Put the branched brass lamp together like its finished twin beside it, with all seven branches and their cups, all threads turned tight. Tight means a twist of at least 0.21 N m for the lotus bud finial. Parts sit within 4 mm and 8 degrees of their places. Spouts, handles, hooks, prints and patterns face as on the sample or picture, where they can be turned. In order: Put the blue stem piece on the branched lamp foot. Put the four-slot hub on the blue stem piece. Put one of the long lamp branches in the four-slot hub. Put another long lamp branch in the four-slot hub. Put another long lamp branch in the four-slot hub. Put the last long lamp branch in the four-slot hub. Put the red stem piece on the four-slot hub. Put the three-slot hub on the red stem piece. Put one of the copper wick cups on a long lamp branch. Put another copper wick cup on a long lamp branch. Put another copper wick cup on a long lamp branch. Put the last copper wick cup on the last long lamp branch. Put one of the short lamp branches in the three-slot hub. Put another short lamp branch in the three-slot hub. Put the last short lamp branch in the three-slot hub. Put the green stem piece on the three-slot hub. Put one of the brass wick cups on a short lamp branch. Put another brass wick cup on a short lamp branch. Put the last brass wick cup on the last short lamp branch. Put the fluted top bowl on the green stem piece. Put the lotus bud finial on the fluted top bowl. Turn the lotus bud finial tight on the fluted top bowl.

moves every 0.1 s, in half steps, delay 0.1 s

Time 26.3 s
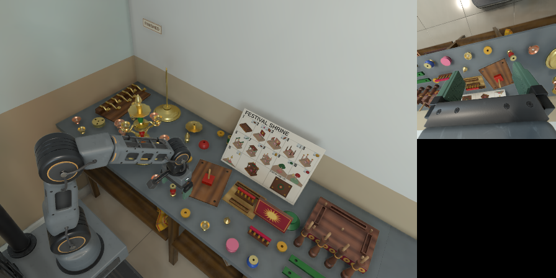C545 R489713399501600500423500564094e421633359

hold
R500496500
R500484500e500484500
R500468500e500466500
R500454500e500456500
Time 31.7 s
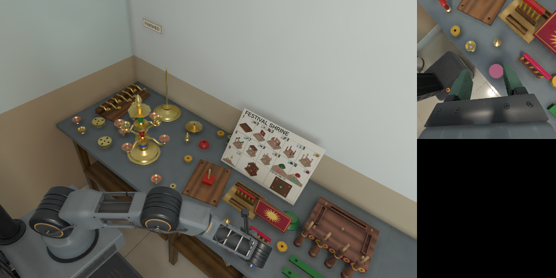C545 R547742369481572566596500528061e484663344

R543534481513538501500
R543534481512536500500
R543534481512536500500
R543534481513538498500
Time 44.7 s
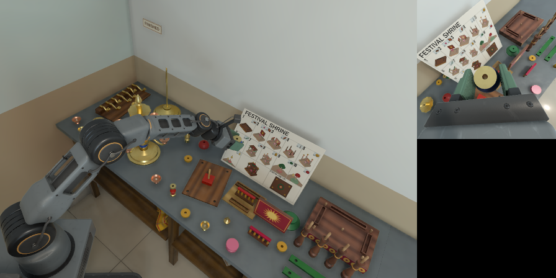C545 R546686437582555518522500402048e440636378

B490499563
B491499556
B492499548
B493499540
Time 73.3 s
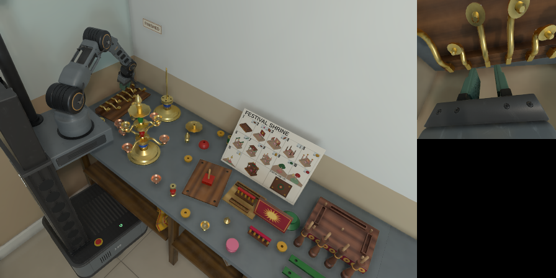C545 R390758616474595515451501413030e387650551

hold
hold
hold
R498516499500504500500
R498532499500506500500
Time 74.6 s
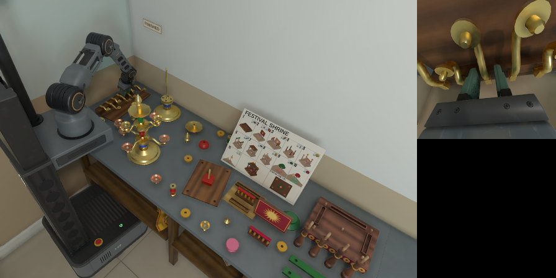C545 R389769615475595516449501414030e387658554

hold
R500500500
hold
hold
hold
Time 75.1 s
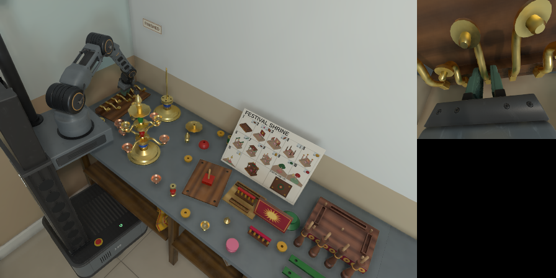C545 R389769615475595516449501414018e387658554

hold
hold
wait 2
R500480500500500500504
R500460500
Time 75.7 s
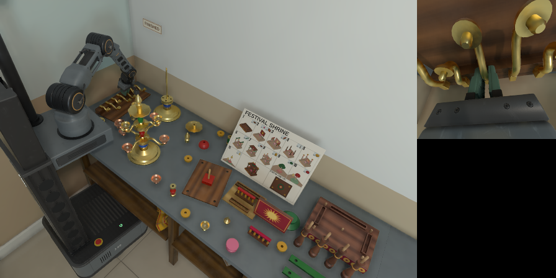C545 R389769615475595516449501414011e387658554

R500446500
R502448497
R511456485501500503500
R522464469503498504500
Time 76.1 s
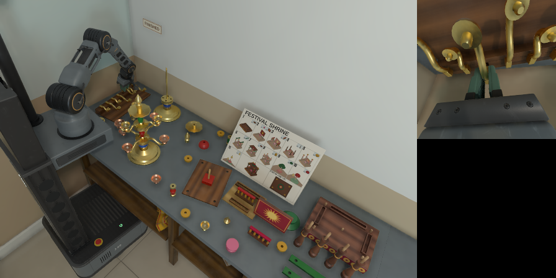C545 R389759615475595516449501414011e387651551

R538466448
R552466431501498503500
R560468421499496502500
R562468418
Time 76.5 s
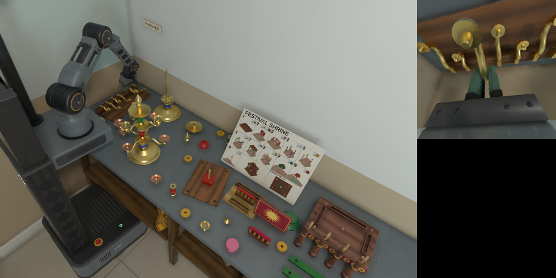C545 R397752605473595517449501414011e391641544

R564468419498496499500
R566470420
R566472422498496499500
R568472423
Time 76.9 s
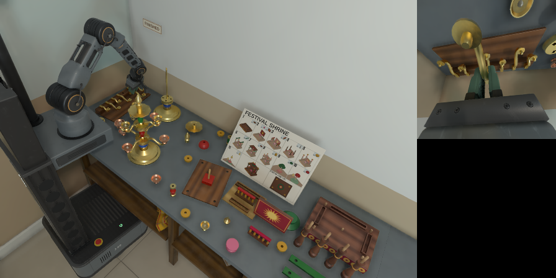C545 R411745588472595516452501413011e398633534

R573472426499496497500
R578474429500494500500
R582476436500494500500
R588478446500494500500
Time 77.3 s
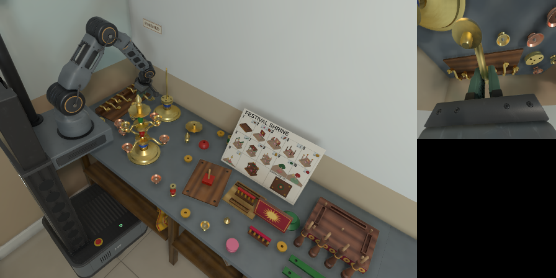C545 R426740572472595515454501411011e404628524

R596482460501490503500
R601486476501488503500
R602490498501486503500
R601494520501484503500
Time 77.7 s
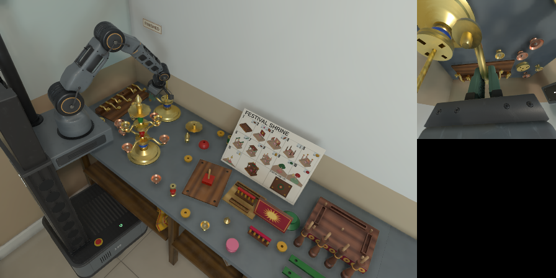C545 R446735564469594514460501408011e413631518

R597498540500480500500
R584500554499478497500
R559510567499478493500
R535520572500478488500
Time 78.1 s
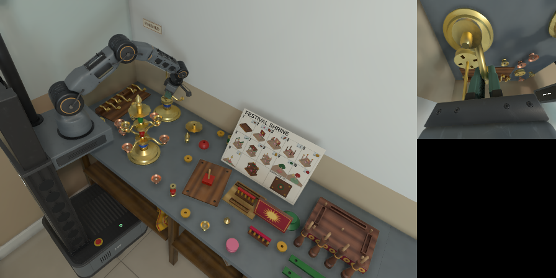C545 R466734571467594509474500404011e423646523

R514522561499482490500
R503518543499488493500
R499510522
hold
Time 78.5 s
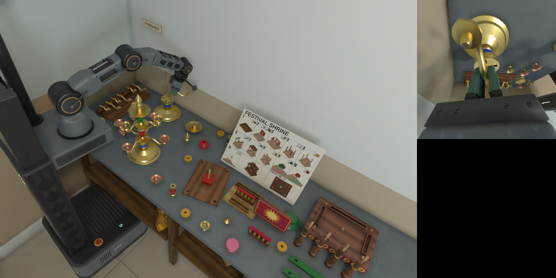C545 R471738582471596504486500401011e425659530

R499498502501500498500
hold
hold
R500500500
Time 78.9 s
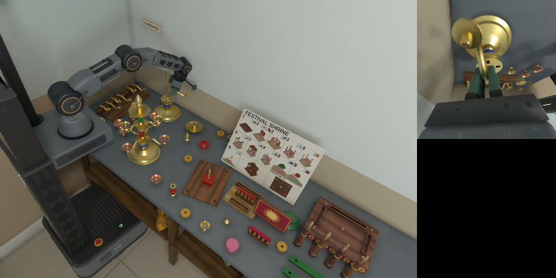C545 R470739584473596505487501401011e424659531

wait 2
R502512497500502500500
R502526492
R502528492497502501500
R501520498
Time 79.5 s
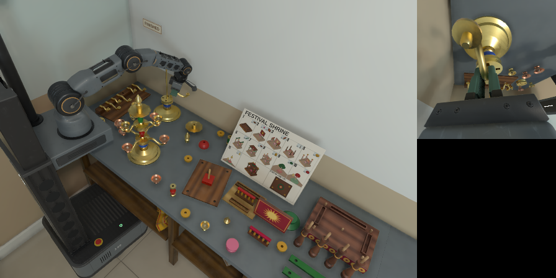C545 R471741583473596505486501401011e425660530

R500510500
R503506499501500498500
hold
hold
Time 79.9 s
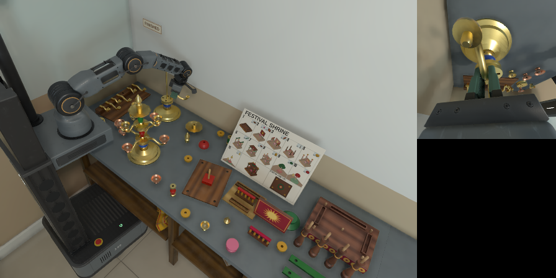C545 R471744583472596504486500401011e425662531

R502508501
R502516501
R503520499
R501516498500500500519
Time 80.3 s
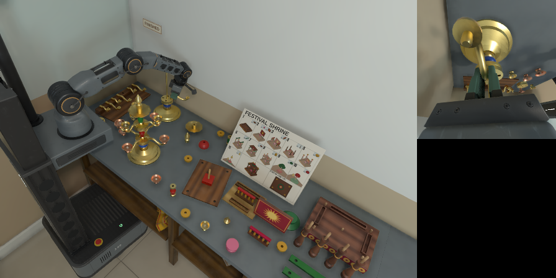C545 R471746583472596504486500401011e426664531

R501510498
hold
R500502500
hold
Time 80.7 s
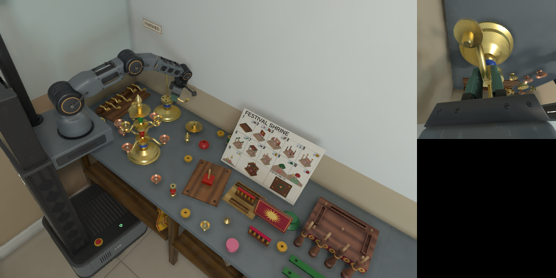C545 R471748583472596504486500401019e426665531

hold
R500500500
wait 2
R505478498
R508456498
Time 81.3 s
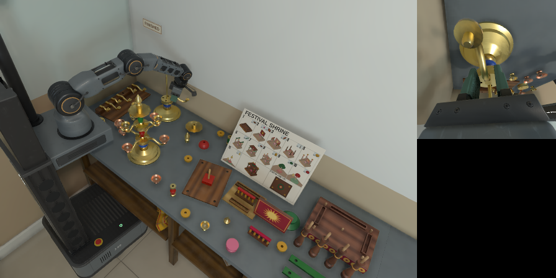C545 R471749583472596504486500401030e426665531

R512436495502506501500
R509428489500510504500
R497422469502512505500
R482424446502510505500
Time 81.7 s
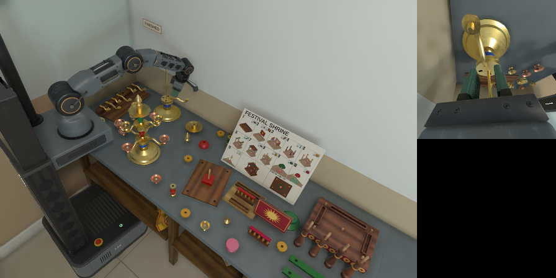C545 R473737582471596506482500402030e426659529

R459440429500506504500
R438466426499504502500
R418488442500506500500
R405502470500508500500
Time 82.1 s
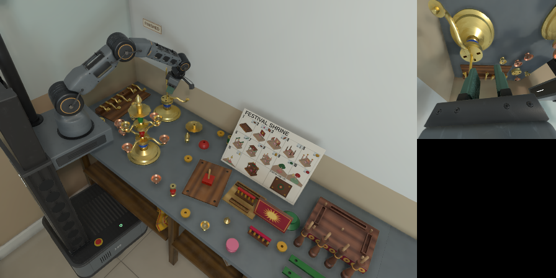C545 R465725568469595508476501403030e420639520

R399514508499512502500
R402522537499516502500
R408530554499516502500
R416536563500514500500
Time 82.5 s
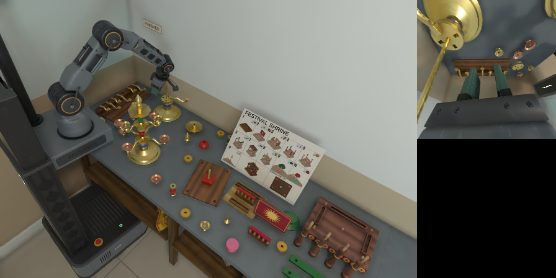C545 R445727568470595511468501405030e409628518

R424540570500510500500
R430542576501508503500
R437544579501506503500
R443544585500506500500
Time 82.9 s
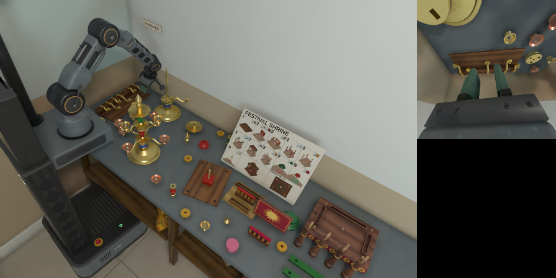C545 R430734580471595513461500408030e404631527

R447542590
R453542593501504498500
R456540595501506498500
R458540596501506498500
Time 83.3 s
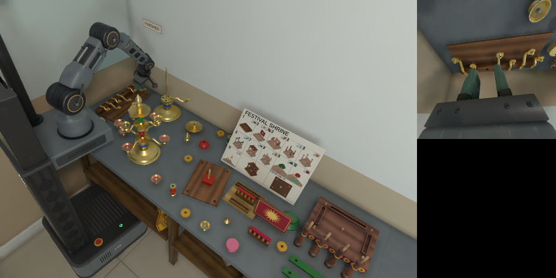C545 R416744601471595514457500410030e400640539

R461538595501506498500
R462538596499506497500
R466534593499506497500
R468532585501506498500
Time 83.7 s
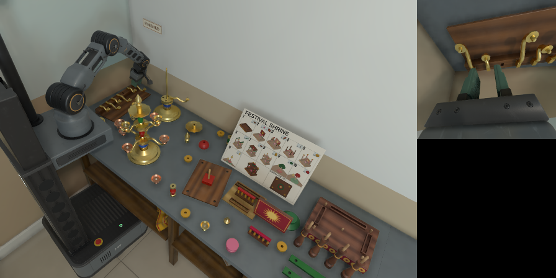C545 R408751618473595515453500412030e395655550

R477524565
R486516542500502500500
R494506522500502500500
R500502509
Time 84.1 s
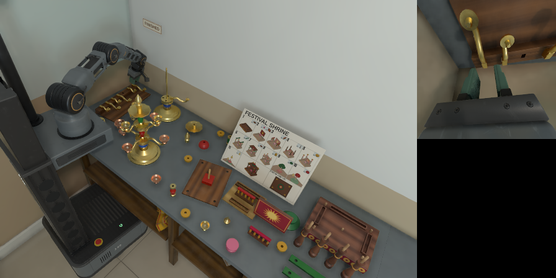C545 R401758635474595515450500413030e392671556

hold
hold
hold
hold
R500516500
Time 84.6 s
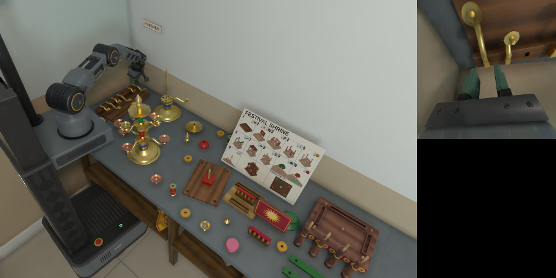C545 R401758636474595515450500413030e391672556

R500532500501498498500
R500542500
R501538503
R500534500
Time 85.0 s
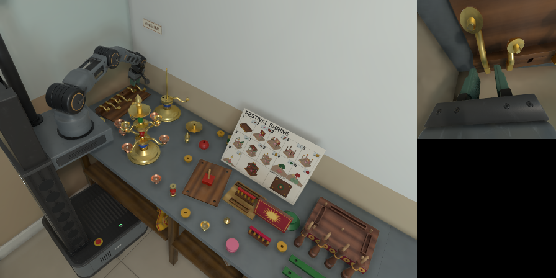C545 R401763636475596515451501413030e391676557

R500526500
hold
hold
hold
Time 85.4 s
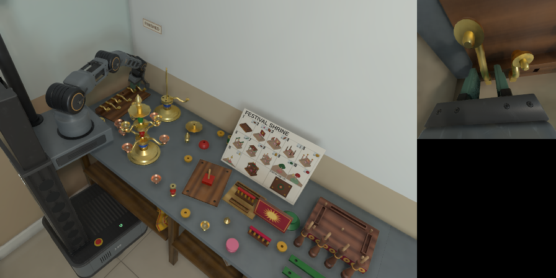C545 R401769636475596515451501413030e391681557

R501500498500500500470
R500502500
hold
hold
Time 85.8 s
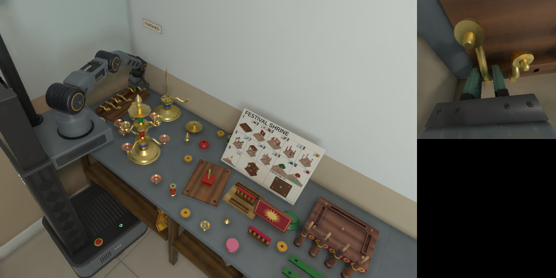C545 R401769636475596515451501413024e392681557

hold
hold
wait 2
R500478500500500500504
R500456500
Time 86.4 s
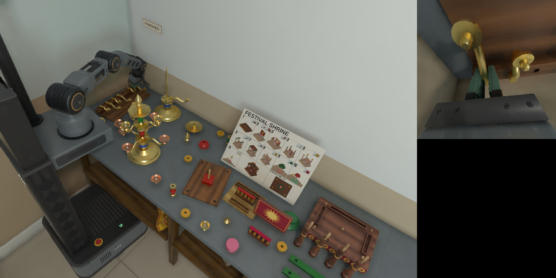C545 R401769636475596515451501413011e391682557

R502442501
R501446498500504500500
R503462499500516500500
R503478499498526499500
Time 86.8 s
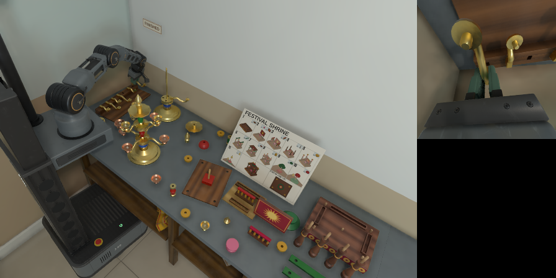C545 R401760636475596516450501413011e391673556

R505488498498534499500
R506488497498538499500
R510488494500540500500
R511488492500538500500
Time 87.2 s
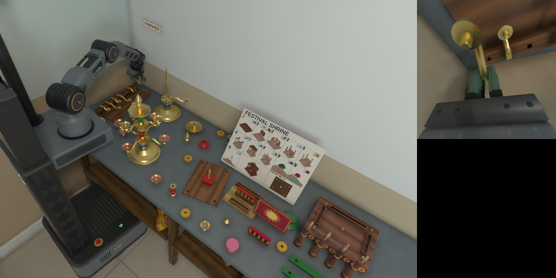C545 R402755636480596520431501428011e391666555

R512490491498538499500
R512488491498538499500
R513490489498538499500
R514490487498538499500
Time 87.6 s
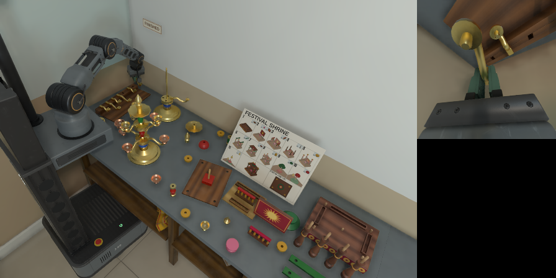C545 R405753634486596525413500450011e390660554

R515488485500540500500
R516488484500540500500
R519490483500538500500
R520490481500538500500
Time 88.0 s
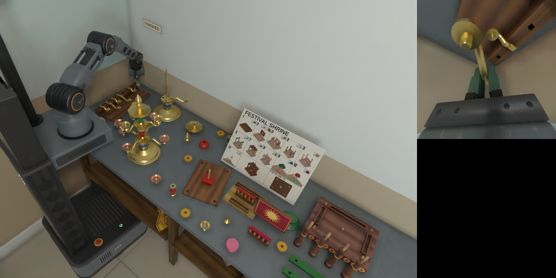C545 R408751631494596528403500477011e390654552

R521490479500538500500
R519488478500538500500
R520488477500538500500
R522488478500540500500
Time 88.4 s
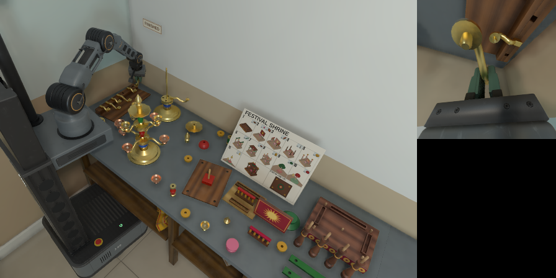C545 R412749628501596529400500502011e390650549

R523488476500540500500
R521488475500538500500
R522488473501538498500
R524488474501540498500
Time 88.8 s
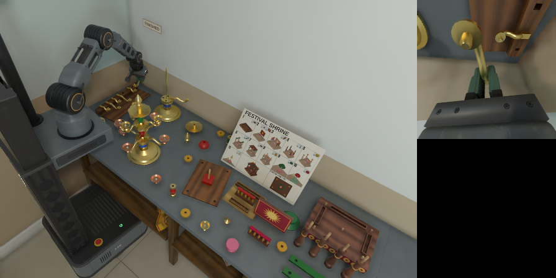C545 R417747622509596527406500533011e390645547

R522490473500540500500
R522490473500538500500
R523490472500538500500
R523488472500540500500
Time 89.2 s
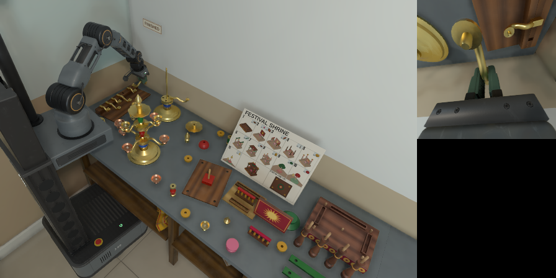C545 R422744617517595524419500559011e391642544

R522488473500540500500
R523490472499540502500
R525490472499540502500
R526490471500538500500
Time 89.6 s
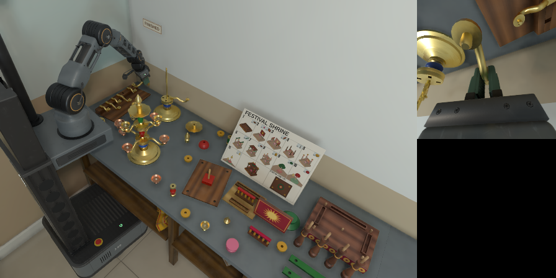C545 R426742611523595518439499579011e392639542

R527490469500538500500
R528492466499540502500
R532492463499540502500
R535494458499538502500
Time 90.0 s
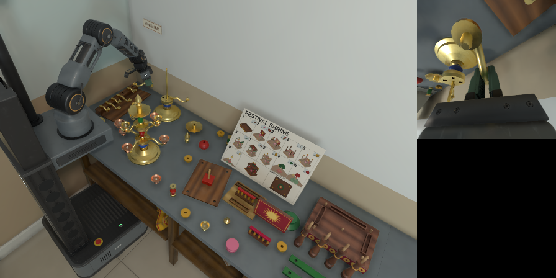C545 R432740605527596512461499592011e393637540

R542494454500538500500
R546494450500538500500
R549496445500536500500
R549498445499534502500
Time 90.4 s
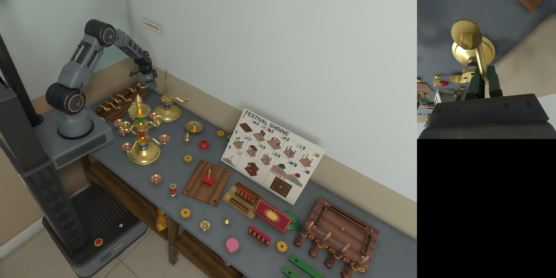C545 R441739595528596503492499600011e397636537

R541498456499526502500
R530500471498516499500
R516500484498508499500
hold
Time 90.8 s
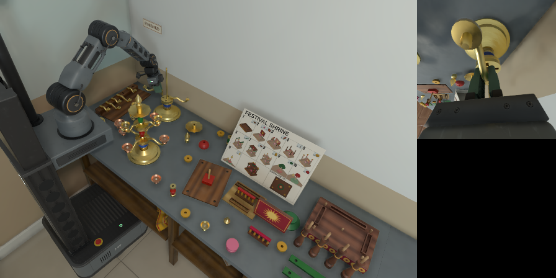C545 R450739585528596497512499599011e401635534

hold
hold
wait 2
R500508504503504499500
R500518509503508499500
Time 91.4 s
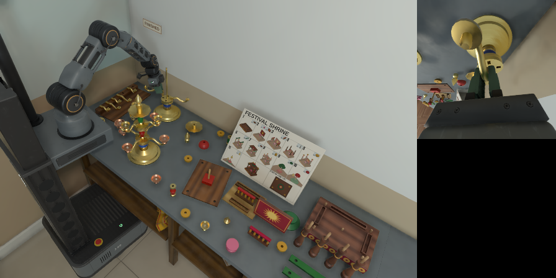C545 R451739585528596497513500599011e402635533

R500522509
R500518504
R499514502
R500512500
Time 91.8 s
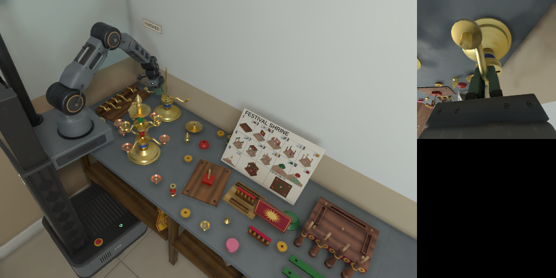C545 R451743586528596497516499599011e403638536

R500508500
hold
hold
hold
